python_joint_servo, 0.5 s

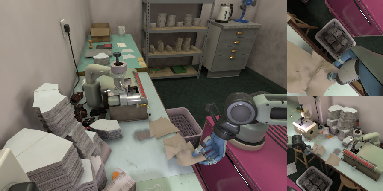R joints 74 -58 74 139 70 62 137, 644 120 51, 81 8 -58, -58 -5 -82, 1, tips 12 30 105, 18 44 106, 3 42 106, -10 45 102, -24 44 92. Camera 899 455 538, -16 -82 -55, -98 18 1
arm.servo_j([1.291, -1.013, 1.294, 2.424, 1.221, 1.090, 2.391])
arm.gripper.move(0.001)
arm.move_thumb(0.012, 0.030, 0.105)
arm.move_index(0.018, 0.044, 0.106)
arm.move_middle(0.003, 0.042, 0.106)
arm.move_ring(-0.010, 0.045, 0.102)
arm.move_little(-0.024, 0.044, 0.092)

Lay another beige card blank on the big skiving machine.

arm.servo_j([1.241, -0.986, 1.121, 2.365, 1.063, 1.191, 2.447])
arm.gripper.move(0.000)
arm.move_thumb(0.013, 0.042, 0.103)
arm.move_index(0.017, 0.037, 0.104)
arm.move_middle(0.004, 0.036, 0.104)
arm.move_ring(-0.010, 0.038, 0.102)
arm.move_little(-0.023, 0.041, 0.092)
